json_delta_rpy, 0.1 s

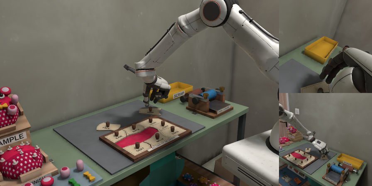R 790 103 874, 34 3 -94, 37 -92 11, 31, tips 21 40 176, 34 92 178, 8 92 177, -14 57 94, -30 55 84. Camera -414 760 1416, 84 -42 -34, -46 -89 -4

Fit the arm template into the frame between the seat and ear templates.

{}
